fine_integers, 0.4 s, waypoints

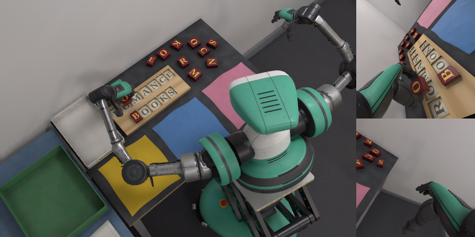R 495 -348 180, 0 0 -100, 100 0 0, 96, tips 15 -12 123, 21 106 124, 4 106 125, -13 107 122, -28 104 102. L 581 391 73, 21 4 -98, -23 97 -1, 41, tips 14 -18 124, 23 -74 126, 6 -74 125, -10 -42 56, -22 -42 51. Base. Camera -265 517 1520, 40 -18 -90, -47 -88 -4
49537,-34825,17951,-22208,-22212,6,9600,1493,-1202,12307,2112,10563,12425,394,10632,12533,-1255,10667,12163,-2816,10435,10224,58080,39076,7270,-3338,29093,186,4088,1429,-1842,12421,2327,-7413,12569,623,-7446,12548,-984,-4202,5618,-2200,-4182,5092,0,0,0

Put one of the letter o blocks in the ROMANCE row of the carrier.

49534,-34822,17954,-22210,-22212,11,9600,1492,-1200,12307,2112,10562,12425,393,10631,12533,-1256,10666,12164,-2816,10434,10224,57668,39618,5050,-3146,29180,238,2599,1629,-3542,12121,2244,-6515,12427,598,-6529,12312,-984,-4302,5518,-2135,-4102,5157,6,-4,0
